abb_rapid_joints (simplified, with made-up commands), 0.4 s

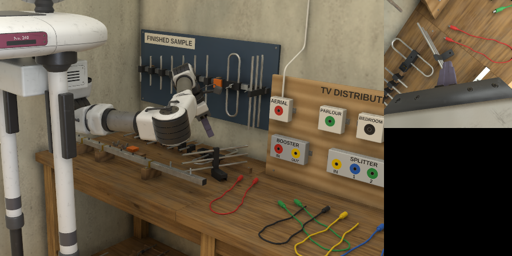R joints 81 92 -75 126 -104 96 -103, 676 -177 174, 35 -24 -90, -58 -81 -1, 0. Torso joints 648. Base. Camera -581 -1287 665, 70 66 -27, 69 -72 3
MoveAbsJ [81.5,92.4,-74.9,125.7,-104.1,95.7,-102.5], v10, fine, tool0;
g_MoveTo 0.0;
Set_torso [647.8];
Set_base [0.0,0.0,0.0];

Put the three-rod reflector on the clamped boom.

MoveAbsJ [80.7,91.8,-75.9,124.7,-105.1,93.9,-106.1], v30, fine, tool0;
g_MoveTo 34.0;
Set_base [0.0,-0.2,0.0];
